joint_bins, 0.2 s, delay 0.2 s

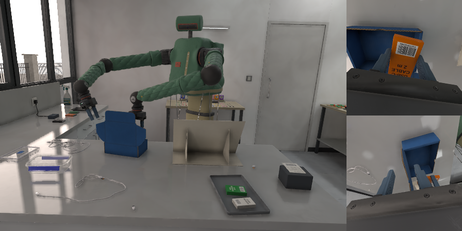R joints 81 30 -97 72 110 -71 -79, 904 -107 237, -19 36 -91, -91 -42 2, 46. L joints 78 34 -105 105 74 -72 89, 699 68 152, -1 1 -100, -25 97 1, 57. Torso joints 908. Base. Camera 1652 1192 590, -74 -63 -23, -65 76 2

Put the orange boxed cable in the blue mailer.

128 128 128 128 128 128 128 106 125 116 129 113 129 130 136 122 127 128 128 128
